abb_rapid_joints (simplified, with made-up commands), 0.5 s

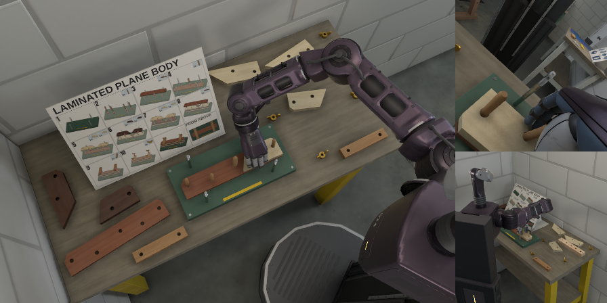R joints 87 31 -118 76 132 -73 -116, 443 -118 63, 1 0 -100, -82 58 -1, 36, tips 13 14 105, 18 62 105, 4 63 105, -10 64 102, -23 66 92. Torso joints 724. Base. Camera 324 287 1177, 16 -31 -94, -87 -49 1
MoveAbsJ [86.6,31.4,-117.5,76.0,132.4,-72.9,-116.2], v10, fine, tool0;
g_MoveTo 35.6;
Set_thumb [13.0,14.3,105.1];
Set_index [17.9,62.2,105.0];
Set_middle [3.5,62.8,105.0];
Set_ring [-10.2,64.4,102.0];
Set_little [-23.2,65.6,91.5];
Set_torso [724.0];
Set_base [0.0,0.0,0.0];

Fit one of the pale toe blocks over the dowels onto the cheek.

MoveAbsJ [89.1,33.2,-116.4,79.3,132.4,-74.7,-113.8], v30, fine, tool0;
g_MoveTo 46.5;
Set_thumb [10.9,12.1,104.3];
Set_index [16.8,72.0,105.1];
Set_middle [3.5,70.7,106.1];
Set_ring [-10.2,67.4,102.0];
Set_little [-23.2,68.6,91.5];
